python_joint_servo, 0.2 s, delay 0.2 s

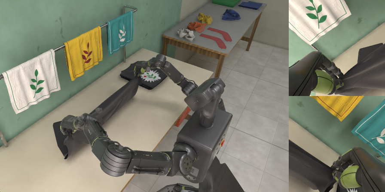R joints 62 40 -25 95 -139 88 -159, 613 -301 1037, 26 0 -97, 97 2 26, 0, tips 16 49 121, 25 59 127, 3 56 126, -12 48 122, -28 50 109. L joints -37 132 33 97 79 -34 55, 602 313 1038, 26 0 -96, -96 -1 -26, 1, tips 16 -36 125, 22 -52 126, 3 -52 125, -13 -48 122, -27 -49 109. Torso joints 340. Base. Camera -155 824 1968, 41 -65 -63, -83 -56 3
right.servo_j([1.088, 0.691, -0.430, 1.656, -2.430, 1.532, -2.775])
right.gripper.move(0.000)
right.move_thumb(0.016, 0.049, 0.121)
right.move_index(0.025, 0.059, 0.127)
right.move_middle(0.003, 0.056, 0.126)
right.move_ring(-0.012, 0.048, 0.122)
right.move_little(-0.028, 0.050, 0.109)
left.servo_j([-0.648, 2.309, 0.576, 1.698, 1.384, -0.598, 0.966])
left.gripper.move(0.001)
left.move_thumb(0.016, -0.036, 0.125)
left.move_index(0.022, -0.052, 0.126)
left.move_middle(0.003, -0.052, 0.125)
left.move_ring(-0.013, -0.048, 0.122)
left.move_little(-0.027, -0.049, 0.109)
torso.move(0.340)
base.move(0.000, 0.000, 0.000)

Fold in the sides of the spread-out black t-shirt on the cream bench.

right.servo_j([0.921, 0.788, -0.388, 1.851, -2.407, 1.514, -2.688])
right.move_thumb(0.020, 0.074, 0.106)
right.move_index(0.019, 0.034, 0.116)
right.move_middle(0.005, 0.043, 0.120)
left.servo_j([-0.613, 2.203, 0.522, 1.890, 1.143, -0.626, 1.162])
left.gripper.move(0.000)
left.move_thumb(0.020, -0.076, 0.104)
left.move_index(0.018, -0.029, 0.114)
left.move_middle(0.005, -0.041, 0.120)
left.move_ring(-0.012, -0.047, 0.122)
